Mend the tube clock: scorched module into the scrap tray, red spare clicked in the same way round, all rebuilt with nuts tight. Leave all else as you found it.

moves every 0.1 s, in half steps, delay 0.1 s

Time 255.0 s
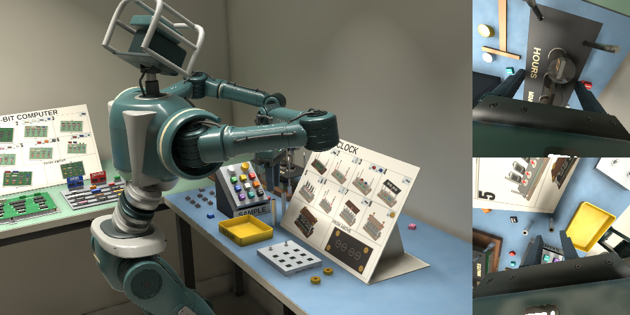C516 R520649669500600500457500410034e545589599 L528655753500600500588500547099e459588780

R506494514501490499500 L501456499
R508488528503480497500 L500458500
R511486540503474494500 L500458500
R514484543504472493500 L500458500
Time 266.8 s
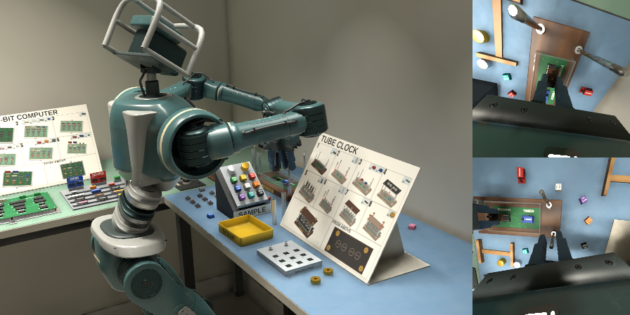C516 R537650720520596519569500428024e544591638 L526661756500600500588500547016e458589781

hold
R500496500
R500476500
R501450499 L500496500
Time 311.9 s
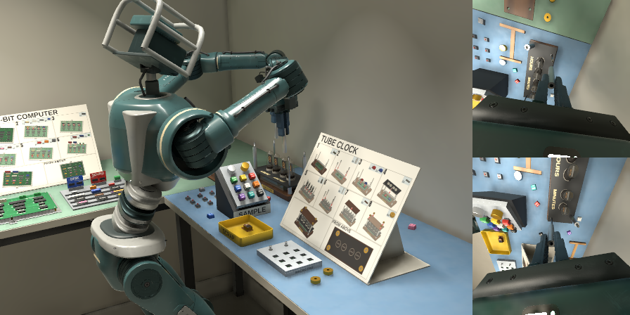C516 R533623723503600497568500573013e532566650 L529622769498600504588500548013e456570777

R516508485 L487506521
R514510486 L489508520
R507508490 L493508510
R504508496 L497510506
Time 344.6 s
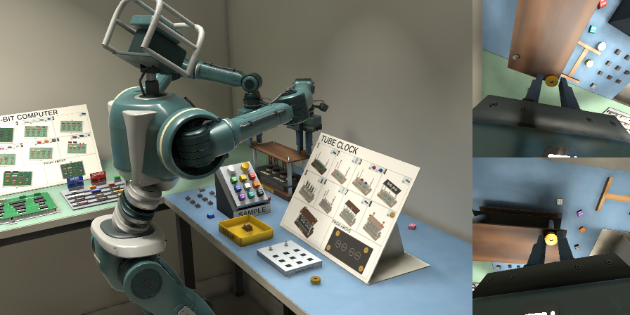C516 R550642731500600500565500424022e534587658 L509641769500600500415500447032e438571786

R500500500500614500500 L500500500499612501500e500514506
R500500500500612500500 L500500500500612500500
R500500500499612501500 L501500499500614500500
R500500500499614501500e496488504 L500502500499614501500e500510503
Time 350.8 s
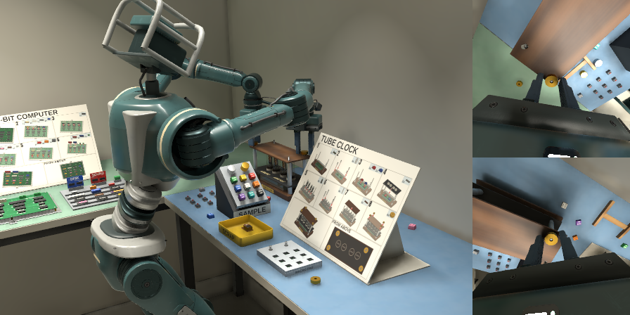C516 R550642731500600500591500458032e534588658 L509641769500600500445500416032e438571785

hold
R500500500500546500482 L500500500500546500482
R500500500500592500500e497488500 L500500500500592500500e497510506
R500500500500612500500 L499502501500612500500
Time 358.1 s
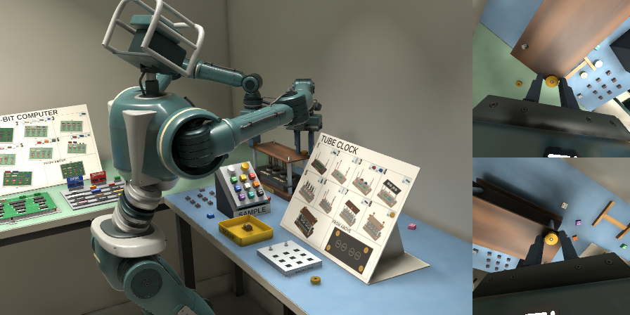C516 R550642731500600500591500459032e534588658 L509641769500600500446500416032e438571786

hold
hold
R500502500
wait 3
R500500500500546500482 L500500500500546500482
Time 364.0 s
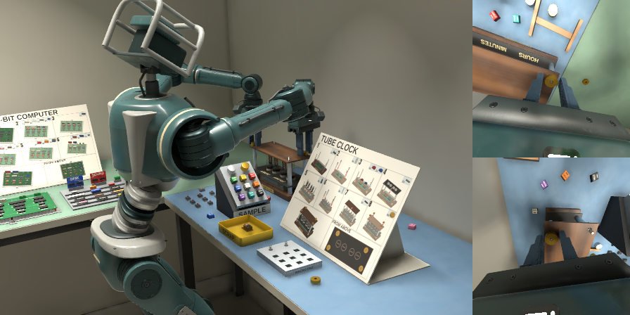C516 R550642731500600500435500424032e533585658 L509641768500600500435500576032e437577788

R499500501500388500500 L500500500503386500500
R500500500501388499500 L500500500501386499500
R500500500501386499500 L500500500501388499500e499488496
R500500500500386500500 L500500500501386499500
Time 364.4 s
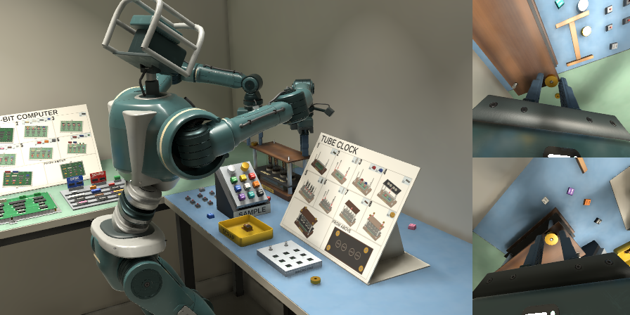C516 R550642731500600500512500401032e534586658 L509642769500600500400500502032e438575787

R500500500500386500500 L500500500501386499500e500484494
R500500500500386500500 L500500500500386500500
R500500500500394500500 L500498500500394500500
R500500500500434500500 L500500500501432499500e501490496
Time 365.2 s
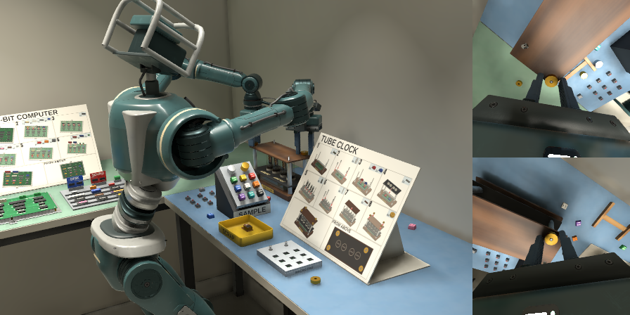C516 R550642731500600500592500460032e534588658 L509641768500600501446501416032e438571785

R500500500500592500500 L500500500499590501500
R500500500500610500500 L500502500499608501500e499512504
R500500500499610501500 L501502501500610500500
R500500500499610501500 L501502501499610501500
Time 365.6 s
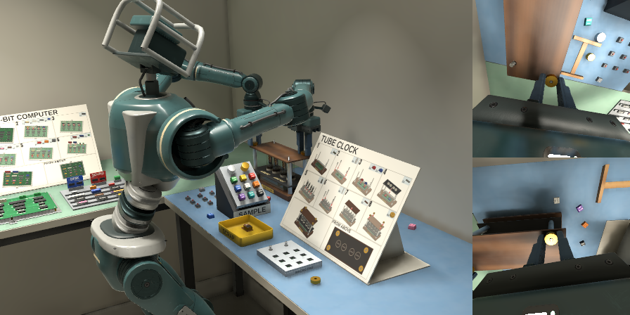C516 R550642731500600500551500414024e534588658 L509641768500600501407500462023e438573786

R500500500500610500500e497488500 L501502501499610501500e500510506
R500500500500610500500 L501502501499610501500
R500500500500612500500 L501502501500612500500
R500500500500612500500 L501502501499612501500e499512504
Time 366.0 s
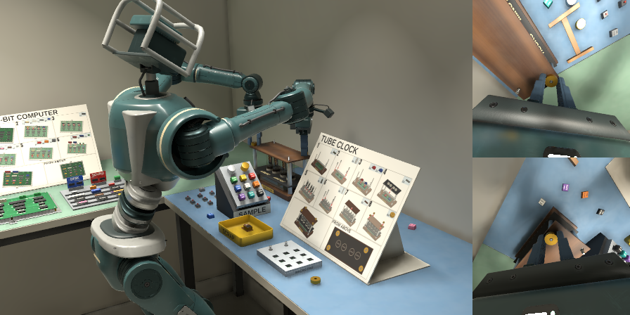C516 R550642731500600500473500404024e534586658 L509641768500600500409500541023e438575787

R500500500499610501500 L501502501499610501500
R500500500499610501500 L501502501499610499500e497508503
R500500500499610501500 L501502501499610499500
R500500500499610501500 L500502500499610501500
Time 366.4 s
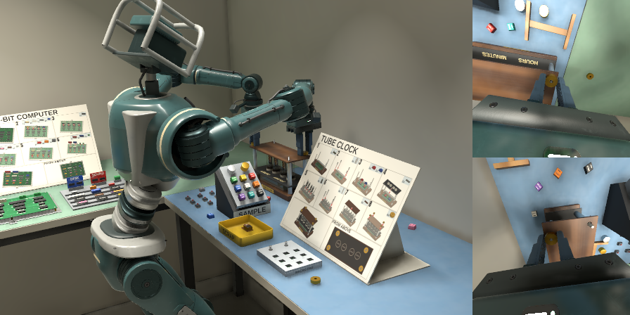C516 R550642731500600501412500453024e534585658 L509641768500600500467500594023e438578788

R500500500499612501500 L500502500499610501500e501506501
R500500500499612501500 L500502500499612501500
R500500500499610501500 L500502500499612501500
R500500500499610501500 L500502500499610501500
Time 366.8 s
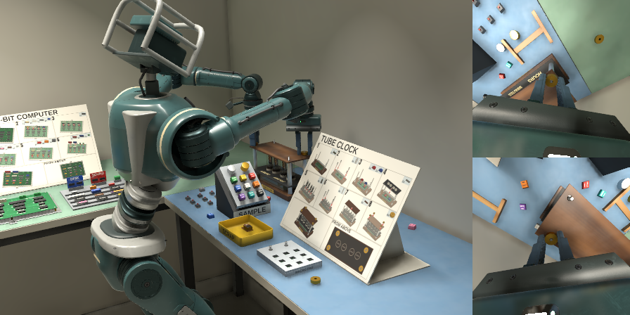C516 R550642731500600500409500541024e533583658 L509641768500600500554500584022e438581789

R500500500499612501500e493486504 L500502500499610501500e499506501
R500500500500612500500 L500502500499612501500
R500500500500610500500 L500502500499612501500
R500500500500610500500 L500502500499610501500e501506501
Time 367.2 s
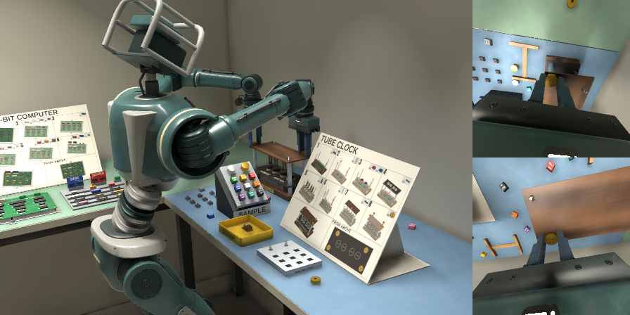C516 R550642731500600500457500590024e532581659 L509641768500600501596500528022e437582789

R500500500500612500500 L500502500499610501500
R501500501500614500500 L500502500499612501500
R501500501499612501500 L500502500499614501500e499506501
R500500500499612501500 L500502500499614501500
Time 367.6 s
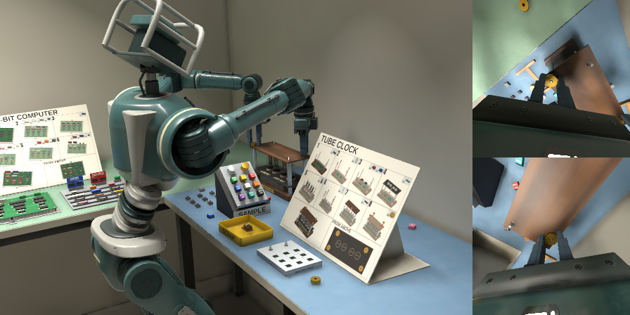C516 R550642731500600500535500594022e531579659 L509641769500600500588500452024e437584790

R500500500500606500500 L500502500499608501500
R500500500500570500500 L501500501500570500500
L500500500500528500500
R500500500500508500500 L500500500
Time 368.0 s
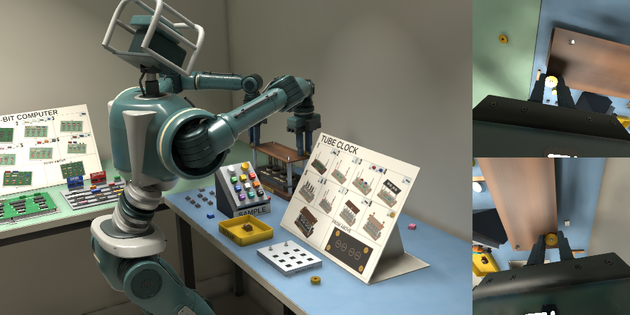C516 R550642731500600500582500558024e530577659 L509642769500600500545501410023e438585790

hold
hold
L500500500500532500500e501494499
L500500500500558500500
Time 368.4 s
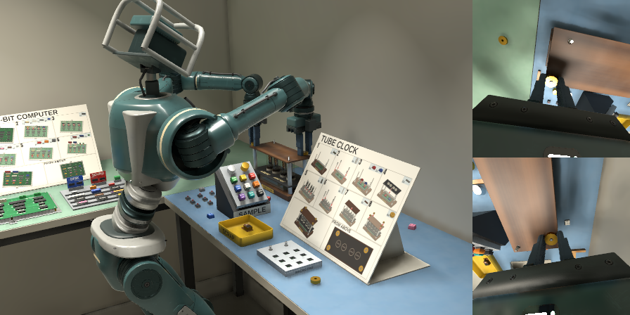C516 R550642731500600500582500557023e530577659 L509642769500600500542500409022e438585790

L500500500500546500500
L500500500500520500500
hold
hold
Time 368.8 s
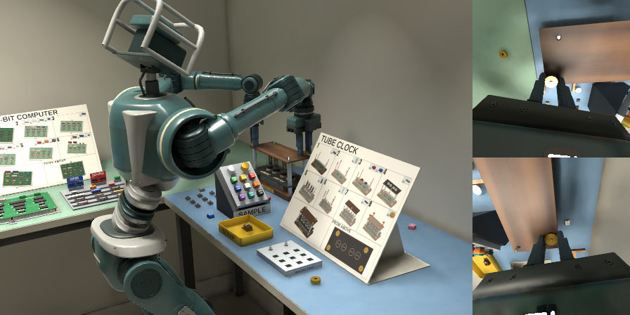C516 R550642731500600500583500556023e530577659 L509642769500600500519500402024e438585790

R500500500500530500500
R500500500500556500500
R500500500500544500500
R500500500500518500500
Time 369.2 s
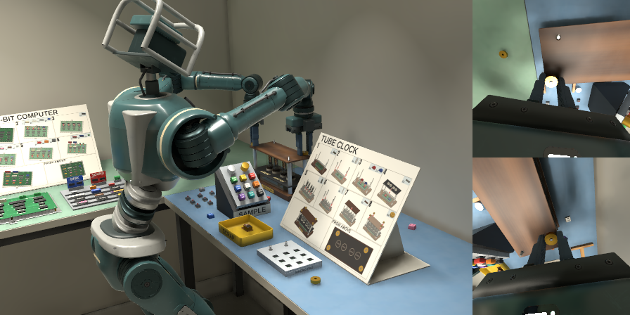C516 R550642731500600500594500534022e530576660 L509642769500600500518500402024e438585790

hold
hold
R500500500500500500516 L500500500500502500515
hold
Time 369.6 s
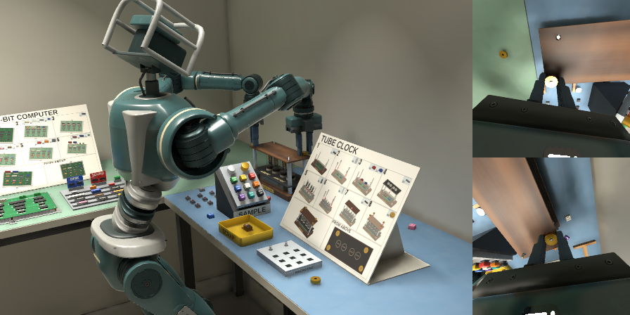C516 R550642731500600500595500532025e530576660 L509642769500600500518500402024e438585790

hold
hold
R500496500 L500498500
R500472500 L500480500
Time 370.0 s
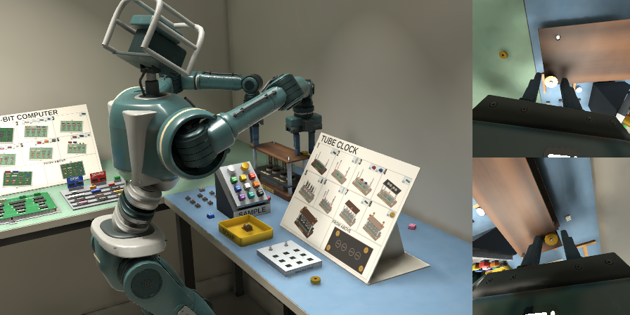C516 R550642731500600500595500532038e530576660 L509641769500600500517501402039e438585790

R497450494500496500500 L500462500500498500500
R482446462500478500500 L499460507500484500500
R465460422499458501500 L496470516500468500500
R454474394500442500500 L494478523500452500500
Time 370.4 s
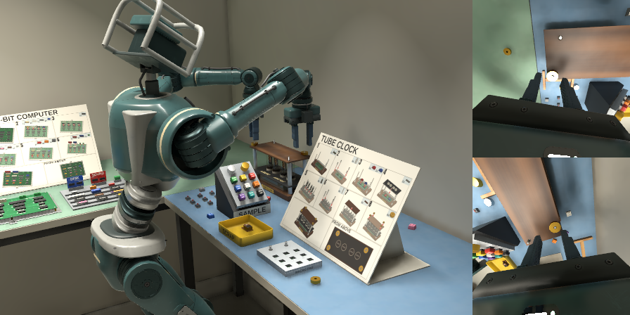C516 R546633723500600500589500546038e532568650 L509634770500600500529500404039e437583790

R448486380500434500500e526452379 L491486528500440500500e484490501
R453492370499428501500 L489498531500432500500e483492503
R463492365499426501500 L490504532501430499500
R472492364499424501500 L491508534501430499500
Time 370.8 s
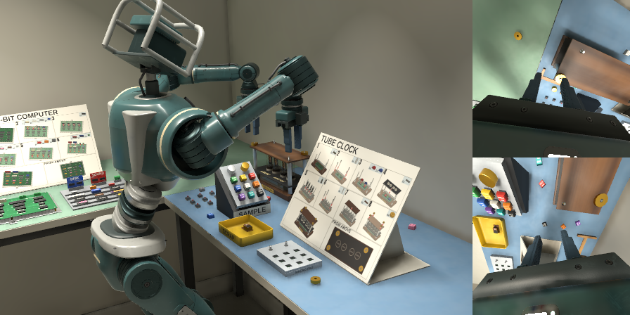C516 R537630700500600500561499579038e536561630 L507633776500600500565500424039e434581790

R480492363499424501500 L490508532500428500500
R487492361499424501500 L490506532501428501500
R491492360499424501500 L490506532501428501500e487498501
R491492360500424500500 L491506534500428500500e487496501
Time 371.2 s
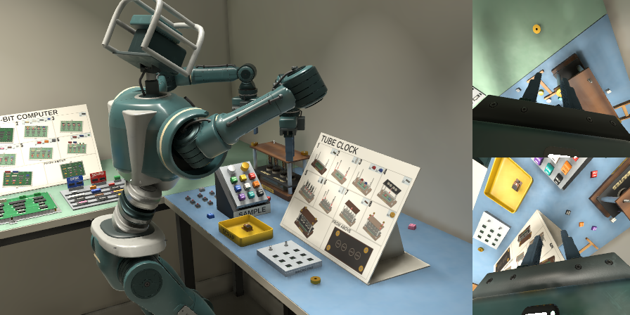C516 R533628668500600501503499600038e536565593 L505634784500600500596500473039e431582791

R489492361500424500500 L490506535501428499500e487498501
R492492361497424500500 L488508534503428500500e489504503
R492494361497424500500 L490508532500428500500e489504503
R492492361499422501500 L491508534500428500500e493500501
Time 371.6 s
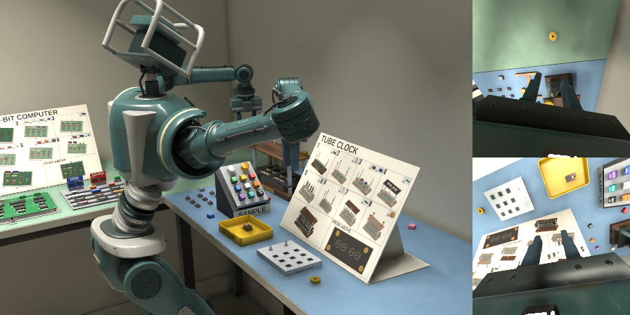C516 R531626643500600501457499590038e529575571 L503636790500600500598500519039e428583791

R492494364499426501500 L491508534501430499500
R496496400497446500500 L493508524501450499500
R499498442497468500500 L494508514500470500500
R502498465497480500500 L497506508501482501500
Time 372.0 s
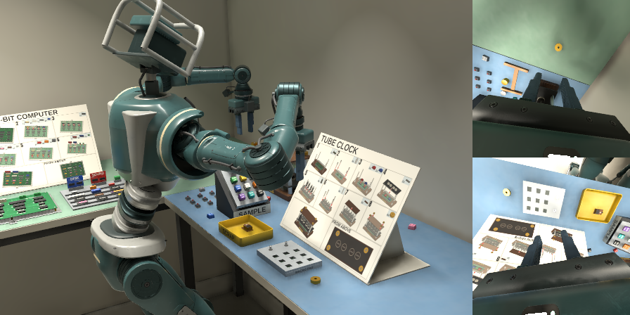C516 R530625619500600501422500562038e513594551 L501637796501600500581499559039e426583792

R503498469499482501500 L499506507501484501500
R503498469500484500500 L499504504500486500500
R503498469500484500500 L499504507500486500500
R503498469499484499500 L497504508500484500500
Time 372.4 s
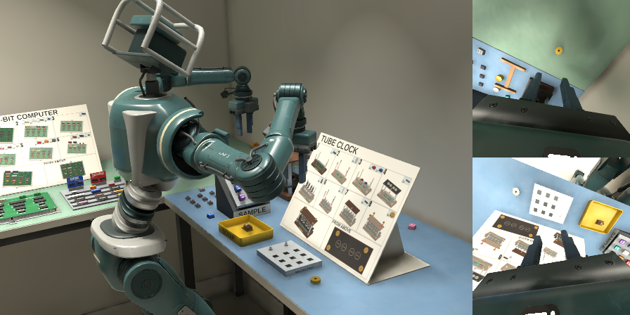C516 R530625611500600501414500550038e507601547 L501639798500600501573499569039e426584792

R503500472500484500500 L497506508500484500500
R503500472500482500500e475504486 L499506507500484500500
R507498456500476500500e458496480 L497512511500476500500
R515496435499466501500e444492474 L496518516500466500500
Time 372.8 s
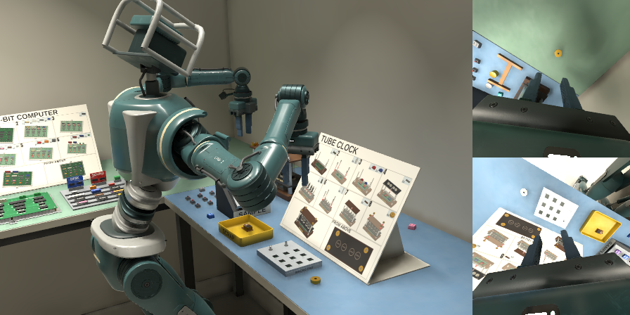C516 R531625606500600501408500540038e503603545 L501640799500600500564500577039e426584792

R517494424500460500500e438494477 L493524518500460500500
R520508421500458500500e434494478 L494530520500458500500
R527540414500452500500e418482477 L493544524501452499500
R529576415499454499500e414468484 L493560524501450499500
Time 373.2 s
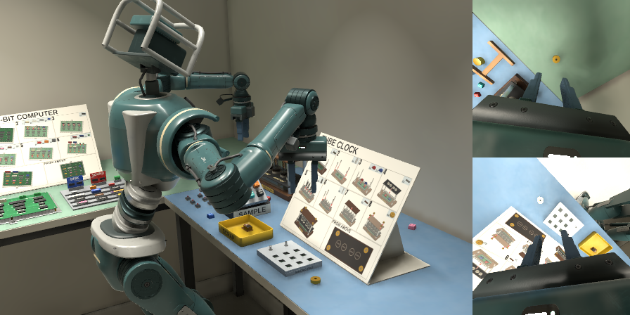C516 R535626589500600501401499512038e490602540 L499645803500600500539500592039e426586792

R520606435499466499500e431470490 L491572520500456500500
R513624462499478499500e458488494 L496572513500470500500
R507630482501488499500 L499560507500484500500
R503620492501494499500 L500542503
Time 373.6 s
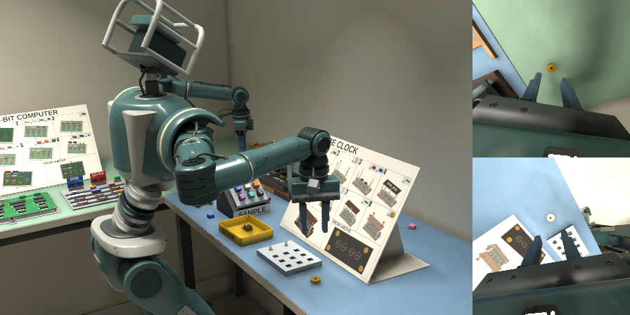C516 R539648577500600500401500490038e476597538 L498660807500600500511500599039e426590793

R500592497 L500522500
R500560503 L500510500
R500528503
hold
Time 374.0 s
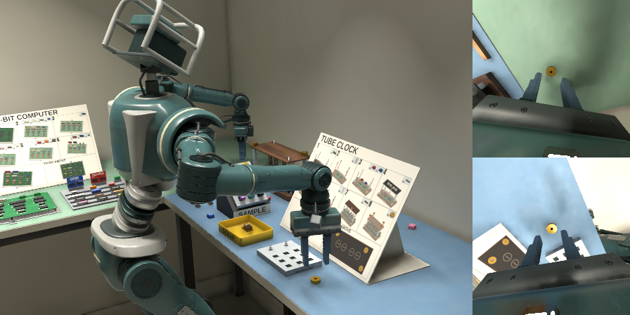C516 R539666576500600500401500488038e476596538 L498665807500600500510500599039e427593793

hold
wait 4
R497516500500500500497 L500516500500500500497
R497532500500500500496e507508501 L500534500
R499540499 L500544500500500500496e510506499
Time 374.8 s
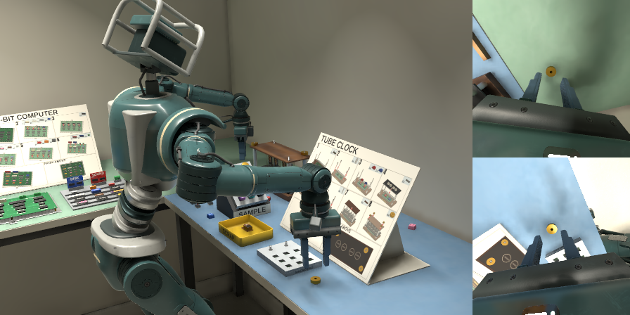C516 R539667577500600501401500488037e477595538 L498666807500600500510500599038e427593793

R500540497 L500542500e510506499
R499534499 L501532499
R497524500 L499526499
R500512500 L500514500
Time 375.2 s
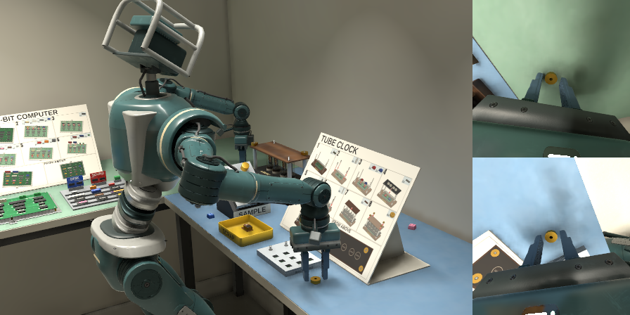C516 R539676576500600501401500488034e479596538 L498675807500600500510500599034e429596793

hold
hold
R500500500500500500480 L500500500500500500480
hold
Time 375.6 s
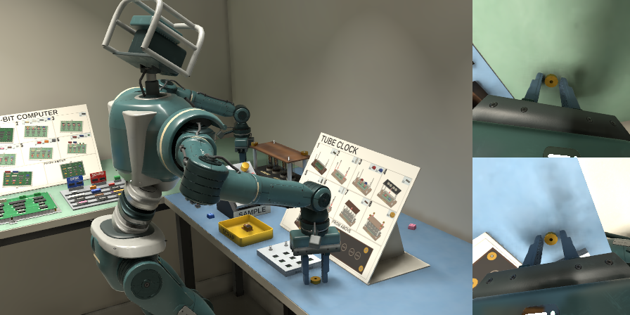C516 R539677576500600500401500488034e479596538 L498676807500600500510500599034e429596793

hold
hold
hold
hold
R500478500 L500484500
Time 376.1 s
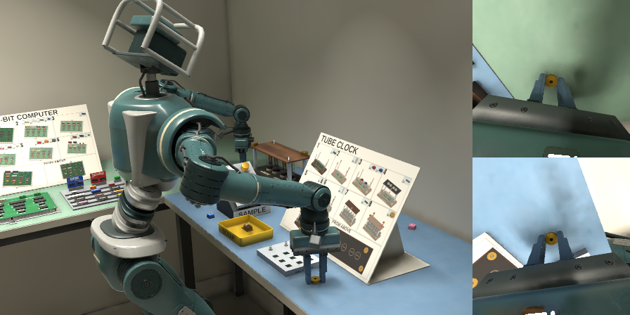C516 R539677576500600500401500488023e479596538 L498676807500600500510500599024e429596793

R500456506500496500500 L501468499500496500500
R498440530500484500500 L507460493500480500500
R498434561500466500500 L511462483500460500500
R498436595500448500500 L520460477500446500500
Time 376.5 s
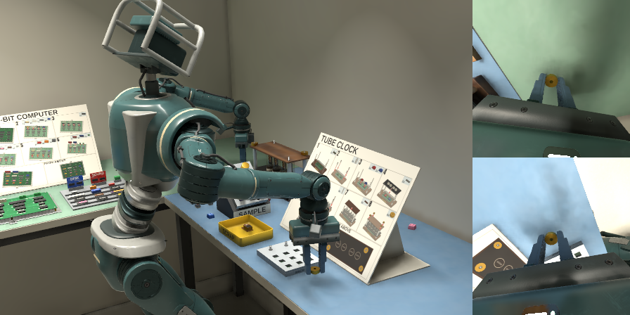C516 R539669579500600500401500483023e478596538 L499671806500600500504500600024e428594793

R498444617500436500500 L521462476500436500500
R498448626500430500500 L521464473500432500500e516480496
R498448629500428500500 L523466472500430500500e517476494
R496446627500430500500 L523466472500430500500e517480494
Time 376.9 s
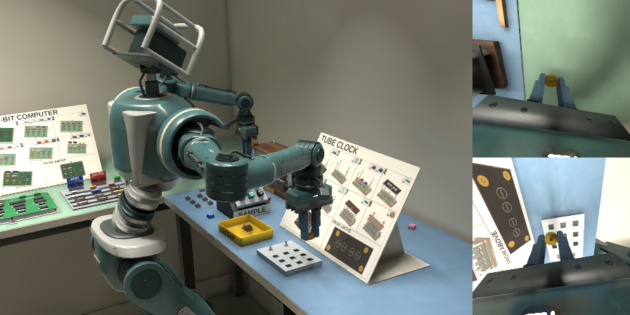C516 R538656602501600500418500443023e494597541 L503663801500600500461500592024e430591792

R498448629501430501500 L521466473500430500500e517484494
R498448629501428501500 L521464473500428500500e516480493
R496446627501430501500e614486604 L523464472500428500500
R496446627500430500500e603474615 L523466472501430499500
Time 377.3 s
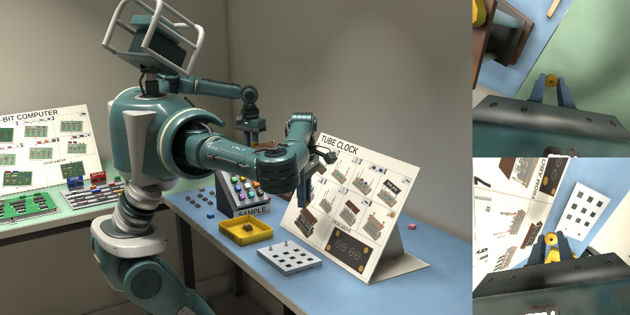C516 R538645629500600500458500409023e521598557 L507655795500600500420500560024e434586791

R496448627500428500500 L523468472500430500500
R496448627500428500500 L521466473500430500500
R498446629503430500500 L521464473500430500500
R498446629503430500500 L523464472501428499500e521474487
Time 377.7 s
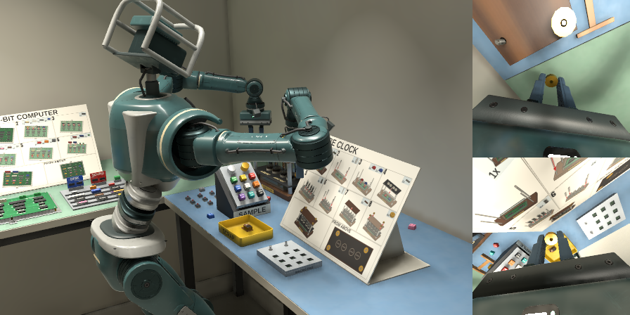C516 R538633656500600499510499400023e540593583 L512648789500600500401500513024e438583789

R495448629503430500500e523456632 L523466472500428500500e523472486
R496448627500428500500e508444627 L521466473500430500500
R498448629501428499500e494442624 L521466473500430500500
R496454630501428499500e481450626 L521466473501428499500
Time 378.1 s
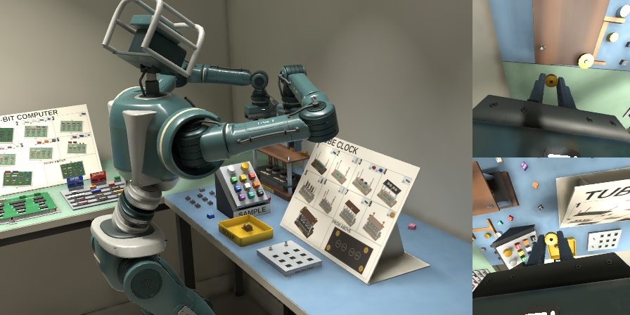C516 R537622683500600500558500419023e546584611 L517640783500600500407500462024e442577786

R498466632501428499500e472468626 L521472473501430499500
R498498629501428499500e468492624 L519482476500438500500
R499534619503434500500 L517494480500448500500
R501578586503452500500 L513510485500462500500
